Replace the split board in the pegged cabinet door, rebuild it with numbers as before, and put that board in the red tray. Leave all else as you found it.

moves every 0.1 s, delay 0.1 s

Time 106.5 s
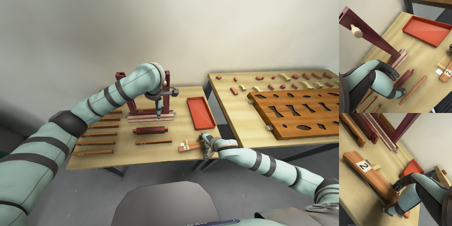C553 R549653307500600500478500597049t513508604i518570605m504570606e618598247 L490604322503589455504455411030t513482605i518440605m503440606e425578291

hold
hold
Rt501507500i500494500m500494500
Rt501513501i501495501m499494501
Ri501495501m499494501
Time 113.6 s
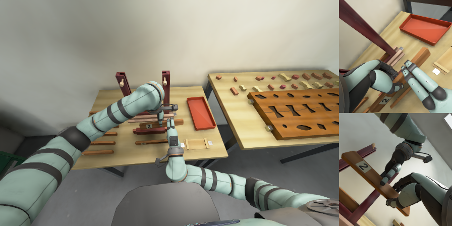C553 R502616317492542590496409542025t512523606i518560607m504561607e580623251 L492616317508591460504459409007t514469604i519449604m504450602e424590285

Rt500499500i500501500m500501500
Ri500502500m500502500
R500498498t500499500i500503500m500503500
R500495492t500499500i500503500m500503500
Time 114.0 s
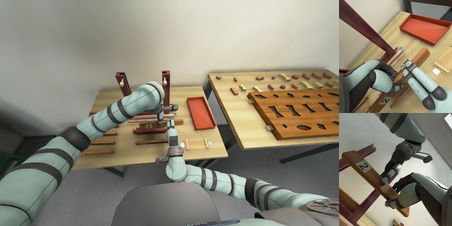C553 R502616317492542590496409542028t512521606i518561607m503562607e580623251 L492616317508591460504459409007t514469604i518449604m504450602e424590285

R501492485t500494499i500505499m500505499
R504490478498500501500t500490498i500507499m500507498
R506490476494499501500t500488498i500510499m500510498e507500487 L500497500
R508496486489498502500i500506500m500506499e509499491 L499491501502500500500
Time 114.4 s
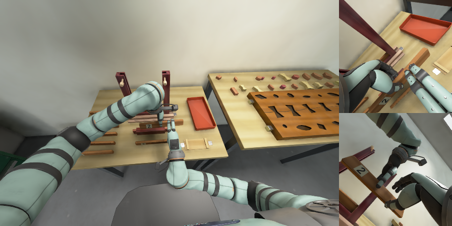C553 R503614311492544590497410544037t512516606i518566606m503567607e581624247 L492616317508591460504459409007t514469604i518449604m504450602e424590284

R510503499485497504500t500495500i500502500m500501500e509498494 L496482503503500500500
R510506505484497504500i500498500m500498500 L492470506505500501500
R510506505483497504500t501500500 L489459508507500502500e491472512
R510506504483497504500 L487452509509500502500e490467512
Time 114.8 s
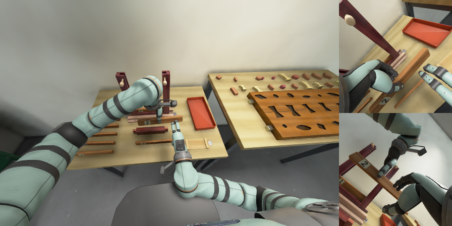C553 R507615308486561578498421561051t512508605i518571606m503571606e585623244 L490608319508593464504464407007t514469604i518449604m504450602e422585287

R510506503483497504500 L487449509509501503500e489461512
R511506504483497504500 L487448510509501503500e487453510
R511506505483496504500 L486450513509500502500
R510506505483496504500 L485454520508500502500
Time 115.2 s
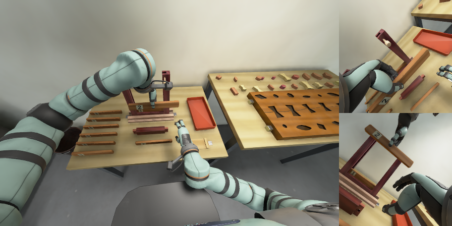C553 R511619310478578558499440580049t513508604i518570606m503570606e589622243 L484587324504597477505477403007t514469604i518449604m504450602e417567292

R510507504483497504500 L484460528507500502500
R510507505483497503500 L484470537505501501500e508497504
R510507505483497503500e509494512 L485480544504500501500e515508505
R510507505483497504500e511492513 L486491545e520511505
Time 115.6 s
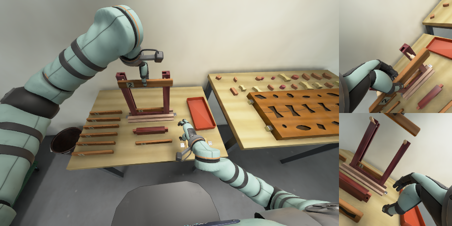C553 R516623312470589535497463593049t513508604i518570606m503570606e592620245 L477570338502599487504487401007t514469604i518449604m504450602e416557294

R510507505483496504500 L488497542
R509507504484496504500 L491501531
R509506503485497503500 L494501520
R506504502488498502500 L497500509
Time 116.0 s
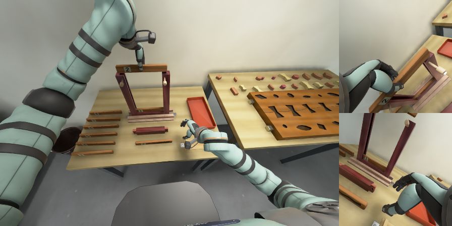C553 R520627313464593509493487599049t513508604i518570606m503570606e597616249 L472567355501599488505488401007t514469604i518449604m504450602e424559295

R503502501493499502500
R502501500497500501500
R501499499499500500500 L500499498501500500500
hold
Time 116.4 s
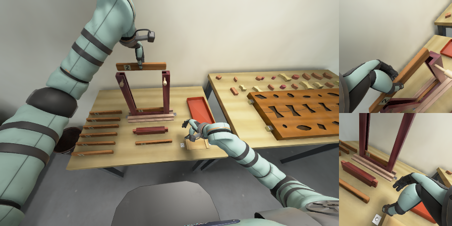C553 R522629314461592497492500600049t513508604i518570606m503570606e599614252 L471568358501599489505489401007t514469604i518449604m504450602e425560296

hold
L499501499501501499500
L499504498502503498500
L499506498503503498500
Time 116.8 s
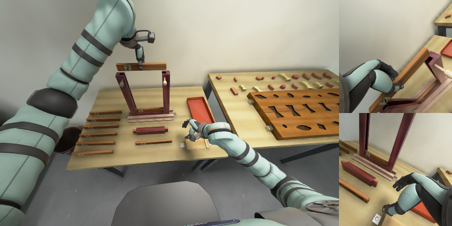C553 R522629314461592497492500600049t513508604i518570606m503570606e599614252 L471568358502600490504490401007t514469604i518449604m504450602e425561296

L499506498503502498500
L499506498
L499506499500501499500
L500506499
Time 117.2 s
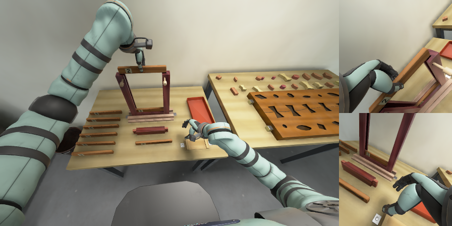C553 R522629314461592497492500600049t513508604i518570606m503570606e600614252 L471572358504600494501494400007t514469604i518449604m504450602e423565294

L500504499500500500500
L499502498
hold
hold
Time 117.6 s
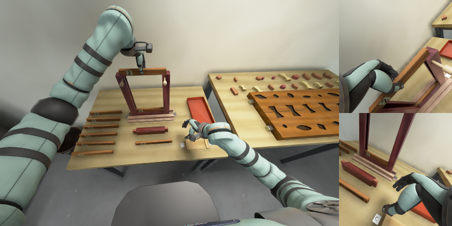C553 R522629314461592497492500600049t513508604i518570606m503570606e600614252 L471574358504600493500493400007t514469605i518449604m504450602e422567294

L500498499
L500499499
L500503499
L499507499499500501500
L499513499
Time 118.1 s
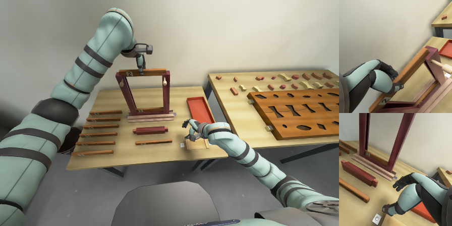C553 R522629314461592497492500600049t513508604i518570606m503570606e600614252 L471576358504600493500493400007t514469605i518449604m504450602e422567294

L500518498500499500500
L500525498502498500500
L499531498503498500500
L499536498503498500500
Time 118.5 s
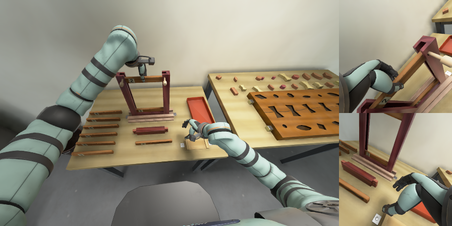C553 R522629314461592497492500600049t513508604i518570606m503570606e599614252 L471586358503600494502494400007t513469605i518449604m504450602e422573292

L500539499503498500500
L500540499
L500540498
L500540499
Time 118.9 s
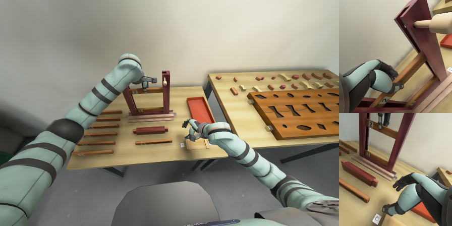C553 R522629314461592497492500600049t513508604i518570606m503570606e600614252 L471604358503600497504497400007t513469605i518449604m504450602e420583287

L499540499
L499540499
L500538499
L500532498
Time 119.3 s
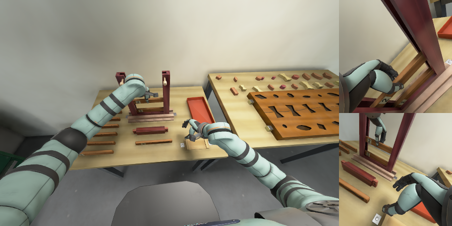C553 R522629314461592497492500600049t513508604i518570606m503570606e600614252 L471623358503600497504497400007t513469605i518449604m504450602e420591283

L500524499
L500516499
L499509499
hold
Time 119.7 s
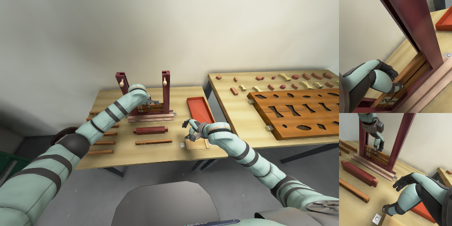C553 R522629314461592497492500600049t513508604i518570606m503570606e600614252 L471633358503600497504497400007t513469605i518449604m504450602e421595280

L500499499
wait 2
Lt500494498i500503499m500503499
Lt500499500i500501500m500501500
Lt500501500i500499500m500499500
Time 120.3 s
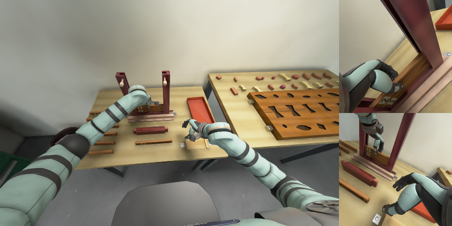C553 R522629314461592497492500600049t513508604i518570606m503570606e600614253 L471634358503600497504497400007t513469605i518449604m504450602e422596280

L500498499t500501500i500498500m500498500
L500491499t500502500i500497500m500497500
L500482497t500502500i500497500m500497500
L500476491t500511500i500492501m500491502
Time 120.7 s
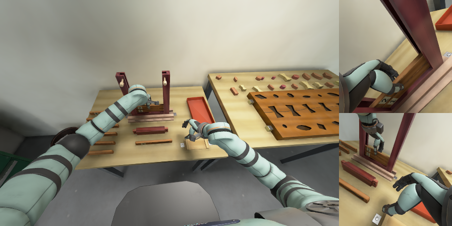C553 R522629314461592497492500600049t513508604i518570606m503570606e600614252 L471632358503600497504497400011t513472605i518447604m504448602e421595280

L500476483
L497486468m500494502
L492497456m500499501
L479504456m500500501
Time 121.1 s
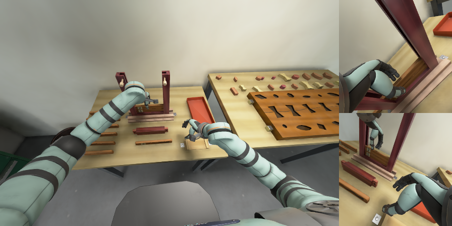C553 R522629314461592497492500600049t513508604i518570606m503570606e599614252 L471624350503600497504497400028t513481605i518440605m504440604e417597277

L466509462499500501500
L460512467e463505467
L458512469e462500465
L457512469e463498462
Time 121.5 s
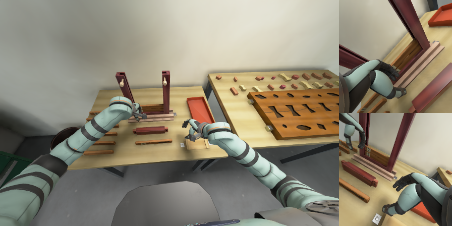C553 R522629314461592497492500600049t513508604i518570606m503570606e600614253 L458628334503600498504497400030t513482605i518439605m504440605e403602264

L456513469499500501500e465495460
L457512469
L457511470
L457512470500499501500
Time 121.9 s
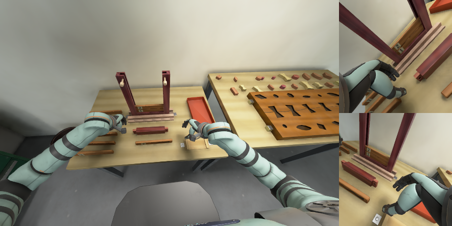C553 R522629314461592497492500600049t513508604i518570606m503570606e600614253 L439634320502600497504497400030t513482605i518439605m504440605e387600245

L458512470
L458511470
L459511470499500501500
L460511471
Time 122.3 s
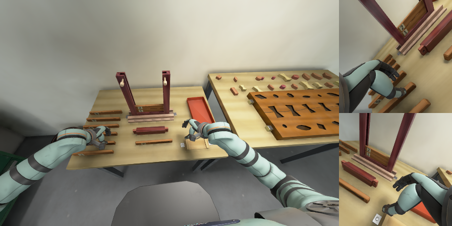C553 R522629314461592497492500600049t513508604i518570606m503570606e600614253 L420639307502600497505497400030t513482605i518439605m504440605e376591225

L464510474500500501500
L473507480
L482504487
L491501494
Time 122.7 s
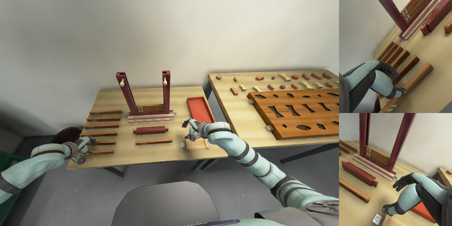C553 R522629314461592497492500600049t513508604i518570606m503570606e600614253 L405644296501600497505497400030t513482605i518439605m504440605e371580211

hold
L501499499
hold
L501499499
L501503499500501500500
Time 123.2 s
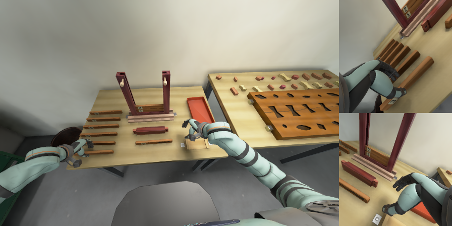C553 R522629314461592497492500600049t513508604i518570606m503570606e600614253 L402645295501600497505497400030t513482605i518439605m504440605e370578209

L501508499
L500512499500501499500
L500514499
L501513499
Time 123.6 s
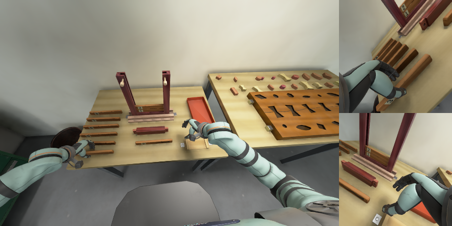C553 R522629314461592497492500600049t513508604i518570606m503570606e600614253 L402649295501600496503496400030t513482605i518439605m504440605e371581209

L501510499
L501505499
hold
hold
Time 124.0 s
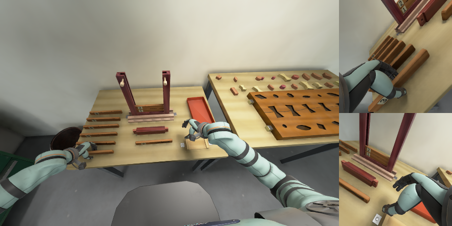C553 R522629314461592497492500600049t513508604i518570606m503570606e600614253 L402654294502600497503496400030t513482605i518439605m504440605e373584209

hold
Lt500494501i500503501m500504501
Lt500491500i501506500m500507498
Lt500490499i500506499m500507498
Lt501488498i500507498m500507497
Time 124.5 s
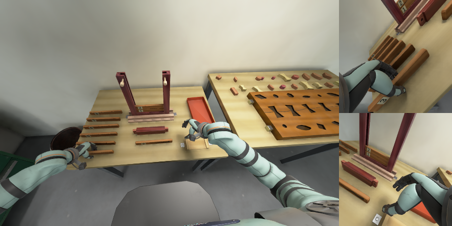C553 R522629314461592497492500600049t513508604i518570606m503570606e600614253 L402654294502600496503496400021t513477605i519443605m504444605e373584209

Lt502489498i499507498m500507497
Lt502491499
Lt501490498i500505499m500506497
Lt500489497i500505499m500506497
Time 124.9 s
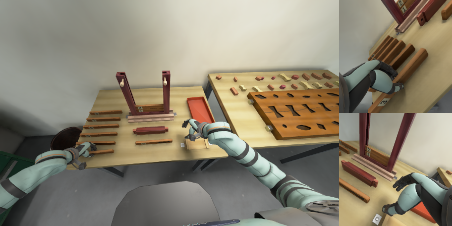C553 R522629314461592497492500600049t513508604i518570606m503570606e600614253 L402654294502600496503496400008t514470605i518448604m503449603e373584209

Lt500488497m500506497
Lt500488496
hold
Lm501506497
L500497499
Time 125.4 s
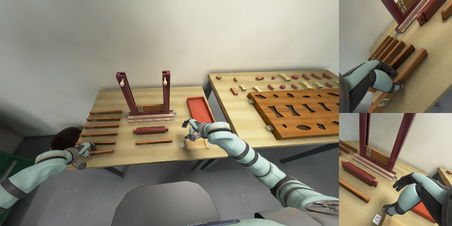C553 R522629314461592497492500600049t513508604i518570606m503570606e600614253 L402654294502600496503496400007t514469605i519448604m503450602e373584209

L500491499
L500483500
L501474500
L503468501
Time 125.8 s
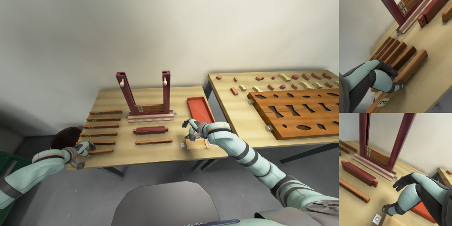C553 R522629314461592497492500600049t513508604i518570606m503570606e600614253 L402650294501600496503496400007t514469605i519448604m504450602e372582209

L510465506
L518463511499500500500
L524461515
L528460518499500500500
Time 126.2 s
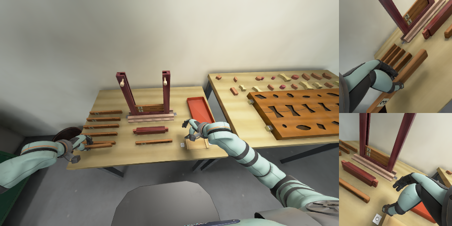C553 R522629314461592497492500600049t513508604i518570606m503570606e600614253 L406636297501600496503496400007t514469605i519448604m504450602e369574214

L529460519
L529459519499500500500
L529459518
L529459518
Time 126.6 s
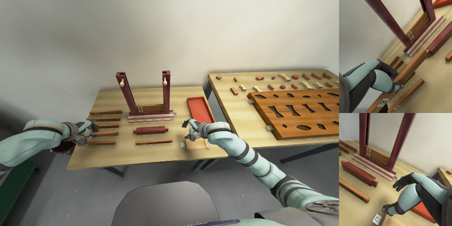C553 R522629314461592497492500600049t513508604i518570606m503570606e600614253 L418618306501600494504494400007t514469605i519448604m504450602e369573229

L529459518499500500500
L529459518
L529458519
L529458519500500500500
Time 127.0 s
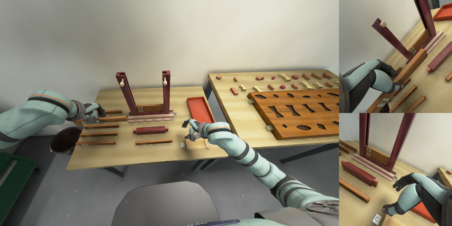C553 R522629314461592497492500600049t513508604i518570606m503570606e600614253 L431601314501600493504493400007t514469605i519448604m504450602e373569249

L529458518
L529459518499500500500
L529461520
L530463524e530481536
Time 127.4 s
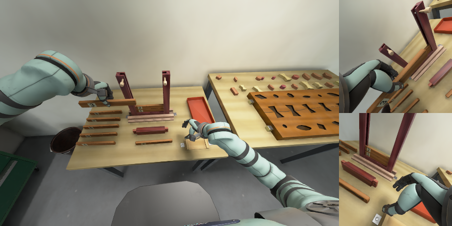C553 R522629314461592497492500600049t513508604i518570606m503570606e600614253 L444583323500600492504492400007t514469605i519448604m504450602e382559268

L531469528500500499500e534486534
L531476533e537489532
L530484538500500500500e539495529
L529491540e542500526
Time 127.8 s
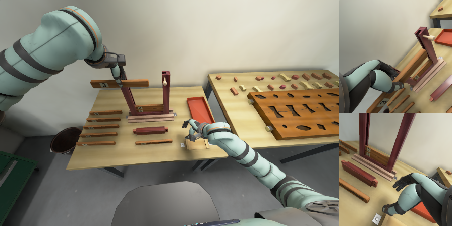C553 R522629314461592497492500600049t513508604i518570606m503570606e600614253 L457570336501600490504490401007t514469605i519448604m504450602e396551284

L526496540e541503522
L523499537501500500500e539504518
L517500527
L510499517
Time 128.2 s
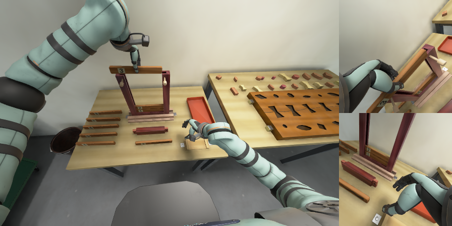C553 R522629314461592497492500600049t513508604i518570606m503570606e599614252 L469568353500599489504489401007t514469605i519448604m504450602e414550293

L504499508501499499500
hold
hold
hold
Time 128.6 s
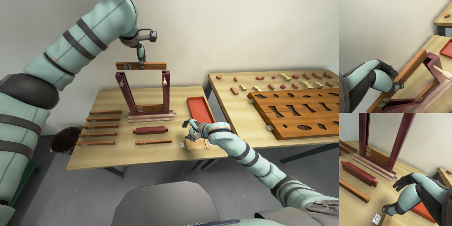C553 R522629314461592497492500600049t513508604i518570606m503570606e599614252 L472568358501599489505489401007t514469605i519448604m504450602e420549295

hold
hold
L499500499500502499500
L499502499500503498500
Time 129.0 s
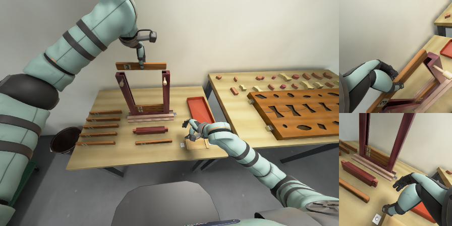C553 R522629314461592497492500600049t513508604i518570606m503570606e600614252 L472568358501599489504489401007t514469605i519448604m504450602e419550295

L498503499500503497500
L498504499500503496500
L498505499500503496500
L499504499500503497500
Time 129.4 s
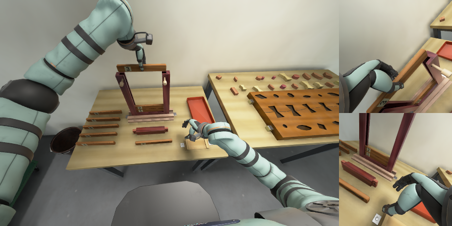C553 R522629314461592497492500600049t513508604i518570606m503570606e600614252 L472570358505599489499489401007t514469605i519448604m504450602e418553295

L499505499
L500505498
L500505498
L500504499
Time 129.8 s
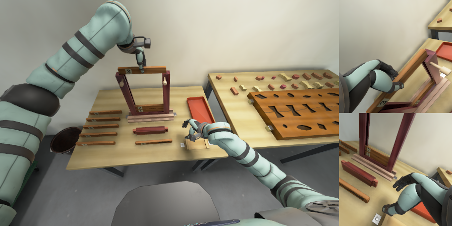C553 R522629314461592497492500600049t513508604i518570606m503570606e600614252 L472573358507599489497489401007t514469605i519448604m504450602e417555294

L500502499
hold
hold
hold
L499502498499500499500
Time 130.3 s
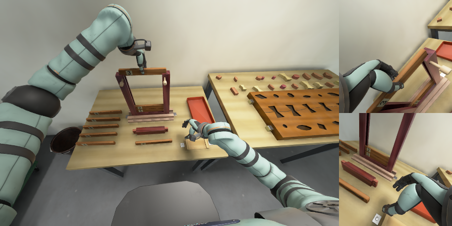C553 R522629314461592497492500600049t513508604i518570606m503570606e600614252 L472574358507599489497489401007t514469605i519448604m504450602e416556294

L499507498
L499513499
L500519498501500500500
L500526498503498501500
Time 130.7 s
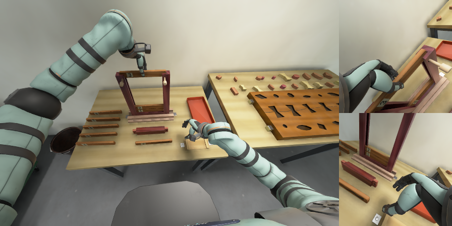C553 R522629314461592497492500600049t513508604i518570606m503570606e600614252 L472578358508599488497488401007t514469605i519448604m504450602e416559293

L500533498505496501500
L499538498506495500500
L499541498505496500500
L500542498503497500500
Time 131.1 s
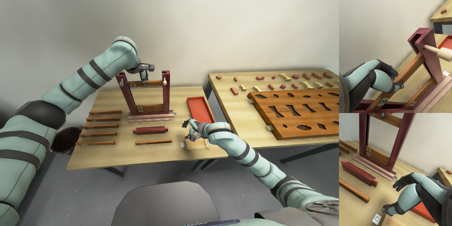C553 R522629314461592497492500600049t513508604i518570606m503570606e600614252 L472593358507600494502494400007t514469605i519449604m504450602e414569291

L500542498
L500541498
L500540499
L499534499
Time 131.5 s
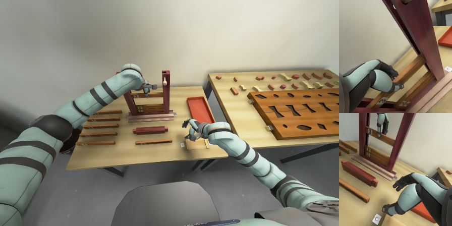C553 R522629314461592497492500600049t513508604i518570606m503570606e600614252 L472613358507600497504497400007t514469605i519449604m504450602e414579287

L499526498
L499518498
L500510499
L500504499
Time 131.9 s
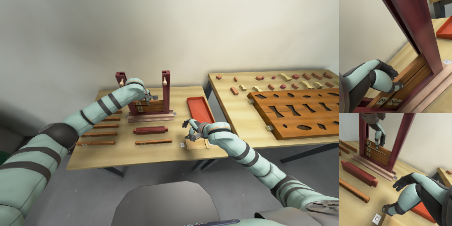C553 R522629314461592497492500600049t513508604i518570606m503570606e600614252 L472625358507600497504497400007t514469605i519448604m504449602e415585284

hold
hold
hold
Lt500491497i500503499m500505498
